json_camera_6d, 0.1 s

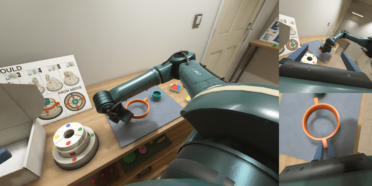R -57 115 585, 29 41 87, 80 39 -45, 13. L -297 102 251, 57 -47 68, 81 21 -54, 110. Base. Camera 516, 0 -77 -64
{"right": {"position": [-0.057, 0.115, 0.585], "rotation": [0.519, -0.827, 0.219, 0.805, 0.386, -0.451], "gripper": 0.013}, "left": {"position": [-0.297, 0.102, 0.251], "rotation": [-0.112, -0.860, -0.498, 0.814, 0.208, -0.543], "gripper": 0.110}, "base": [0.000, 0.000, 0.000]}

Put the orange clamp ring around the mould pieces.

{"right": {"position": [-0.065, 0.081, 0.553], "rotation": [0.408, -0.871, 0.274, 0.885, 0.304, -0.353], "gripper": 0.000}, "left": {"position": [-0.297, 0.102, 0.250], "rotation": [-0.112, -0.860, -0.498, 0.814, 0.208, -0.543], "gripper": 0.110}, "base": [0.000, 0.000, 0.000]}
